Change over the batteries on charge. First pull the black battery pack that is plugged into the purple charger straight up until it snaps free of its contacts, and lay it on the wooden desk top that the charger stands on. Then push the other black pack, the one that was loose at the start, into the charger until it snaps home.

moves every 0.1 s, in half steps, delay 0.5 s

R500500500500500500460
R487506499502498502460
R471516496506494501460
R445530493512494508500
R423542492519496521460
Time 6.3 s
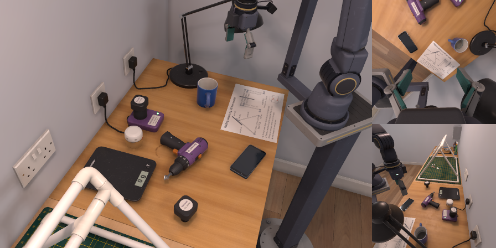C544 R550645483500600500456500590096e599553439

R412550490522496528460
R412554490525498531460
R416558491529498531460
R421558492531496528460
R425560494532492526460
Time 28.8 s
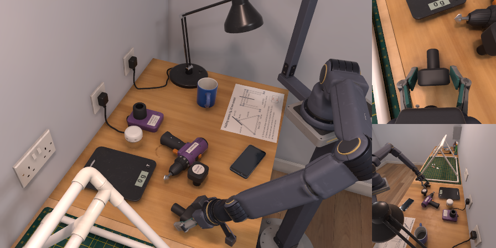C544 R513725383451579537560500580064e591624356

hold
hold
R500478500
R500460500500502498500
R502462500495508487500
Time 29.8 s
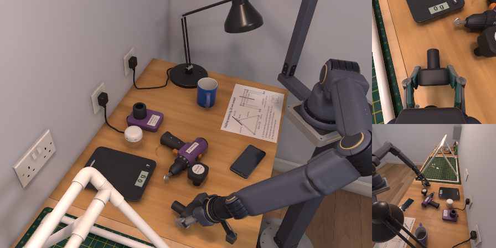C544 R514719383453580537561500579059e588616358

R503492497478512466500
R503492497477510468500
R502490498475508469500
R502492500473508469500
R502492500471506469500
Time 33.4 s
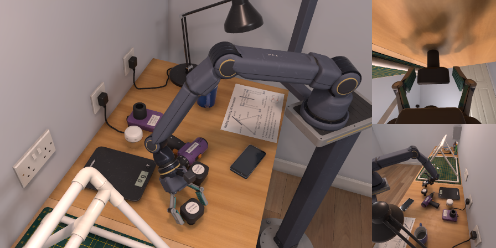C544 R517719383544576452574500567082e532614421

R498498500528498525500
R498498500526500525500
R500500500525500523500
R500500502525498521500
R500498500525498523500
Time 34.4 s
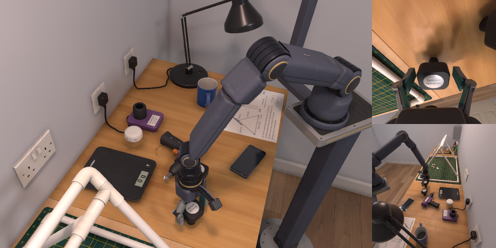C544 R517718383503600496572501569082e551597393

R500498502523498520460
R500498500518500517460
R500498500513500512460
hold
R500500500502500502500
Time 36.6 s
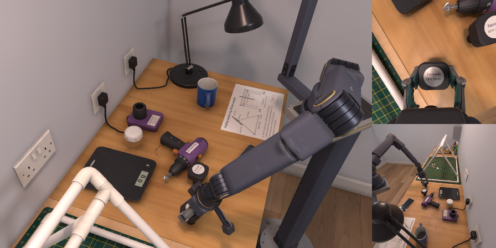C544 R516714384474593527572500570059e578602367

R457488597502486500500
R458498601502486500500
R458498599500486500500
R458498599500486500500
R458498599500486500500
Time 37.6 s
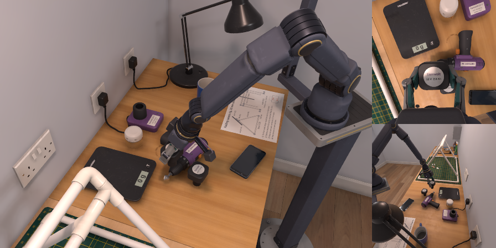C544 R497695426470593520554499584059e556581403

R458498599500486502500
R458498599500486502500
R460498599500486502500
R460500599500488502500
R461500594500492502500
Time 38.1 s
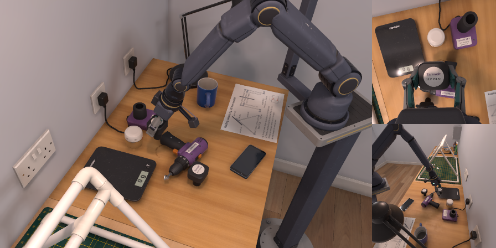C544 R486694451468593516544500590059e547582432

R467498577500494502500
R477498554
R488498529
hold
hold
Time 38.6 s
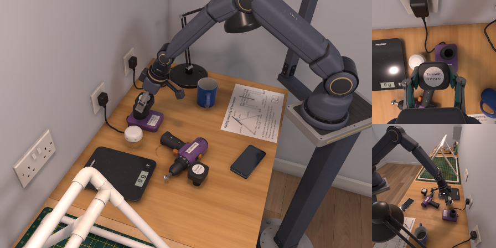C544 R474695478465593512533500595059e544591456

hold
hold
hold
R500518500
R498536500
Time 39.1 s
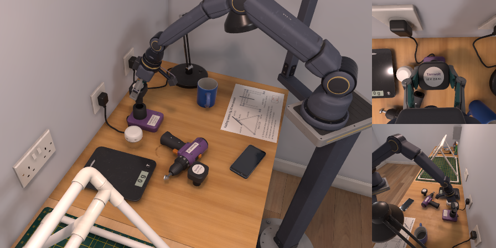C544 R469694488464593511531500595059e544595461

R500548500
R500550500
R500548500
R500542500
R500536500
R500528500
R500524500
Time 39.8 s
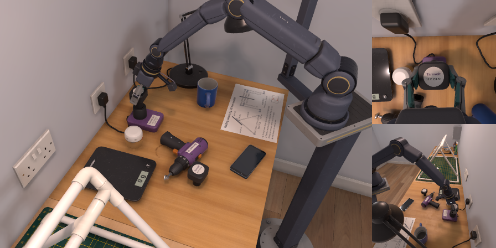C544 R469703488464593511531500595059e541601462

R500522500
R500514500
R500504500
R500502500
hold
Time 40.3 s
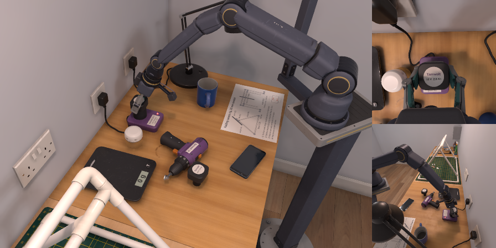C544 R469710489464593511531500595059e540605463

hold
R500504500500498498523
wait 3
R500498500500500500500
hold
hold
R500500500
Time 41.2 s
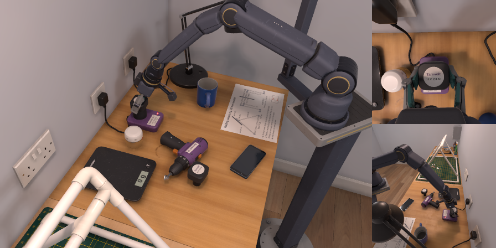C544 R469711489464593511530500595063e540606463

R503490497
R511472496
R519446494500500500514
R529422492
R532408489
R532404489
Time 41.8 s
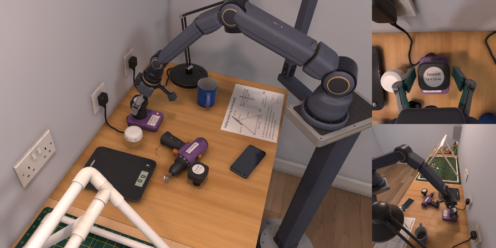C544 R469710488464593511530500595082e540605463

R529416490
R523438493
R515462495
R506484499
hold
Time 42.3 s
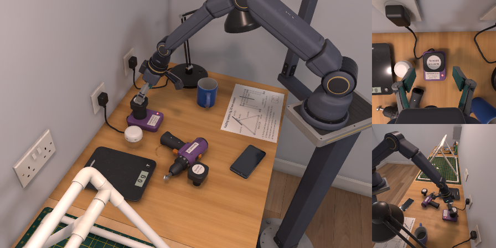C544 R476691486464592511530500595084e549586460

hold
hold
hold
hold
hold
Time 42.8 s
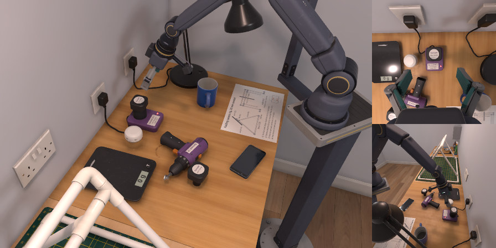C544 R481679485464593511530500595096e555579458

hold
hold
hold
hold
hold
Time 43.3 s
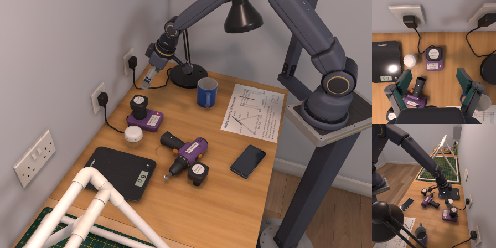C544 R481679485464593511530500595096e555579458

hold
hold
hold
hold
hold
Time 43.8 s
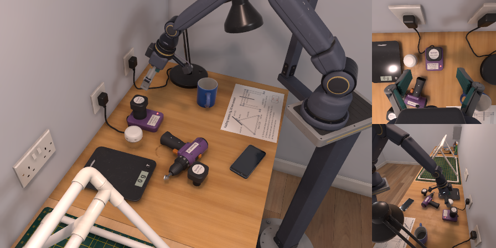C544 R481679485464593511530500595096e555579458

done
